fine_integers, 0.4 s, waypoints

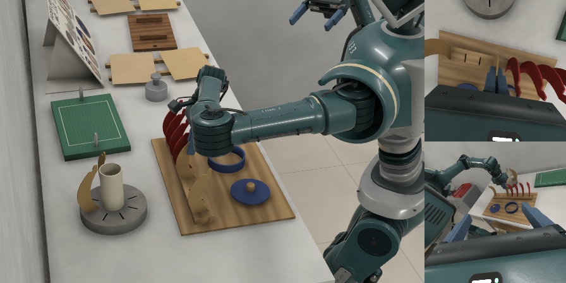R 330 -193 347, 14 93 -34, 96 -21 -19, 110. L 452 236 125, 17 17 -97, 72 -70 0, 3. Base. Camera -306 1463 1161, 40 -71 -57, -86 -51 3
33012,-19279,34735,-16805,-11759,-9930,11000,45175,23642,12526,-27905,-11756,-3378,268,0,0,0

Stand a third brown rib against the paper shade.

33031,-19295,34715,-16805,-11759,-9929,11000,45231,23942,15309,-27824,-11935,-3363,0,-1,9,-1
